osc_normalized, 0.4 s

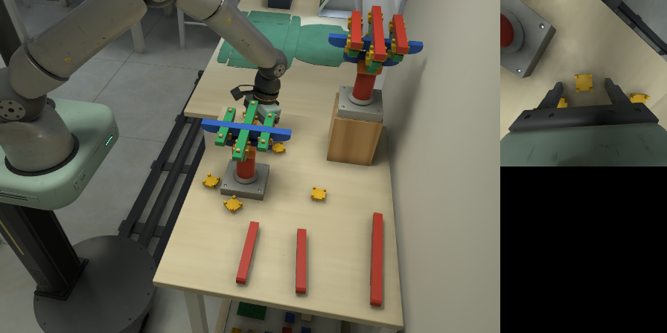R 503 273 781, -15 -14 -98, -68 74 0, 81. Base. Camera 658 -592 1524, -14 70 -70, 98 20 1

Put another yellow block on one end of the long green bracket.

[-0.011, -0.011, -0.071, -0.003, 0.003, 0.010, 0.20, 0.000, 0.000, 0.000]
